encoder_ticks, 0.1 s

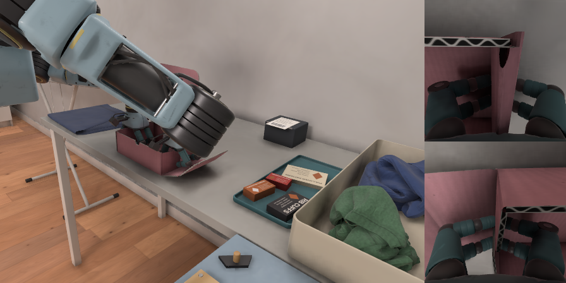R joints 47 32 -74 100 41 -80 -26, 469 -100 7, 24 0 -97, -1 100 0, 0, tips 19 -5 109, 19 9 108, -19 7 107, -19 -7 107. L joints 48 29 -71 90 54 -87 -33, 454 112 -5, 0 1 -100, -3 100 1, 8, tips 19 13 107, 19 -11 107, -19 -11 107, -19 13 107. Torso joints 708. Base. Camera -69 -676 404, 70 61 -38, 67 -74 5
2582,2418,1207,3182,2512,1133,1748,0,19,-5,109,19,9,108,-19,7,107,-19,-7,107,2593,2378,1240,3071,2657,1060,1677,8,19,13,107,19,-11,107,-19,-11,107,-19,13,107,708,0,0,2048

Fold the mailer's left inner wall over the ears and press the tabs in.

2579,2420,1205,3182,2505,1139,1751,0,19,-1,107,19,1,104,-19,-2,101,-19,2,99,2592,2383,1244,3076,2661,1065,1674,0,19,8,103,19,-4,101,-19,-5,101,-19,2,98,707,0,0,2048
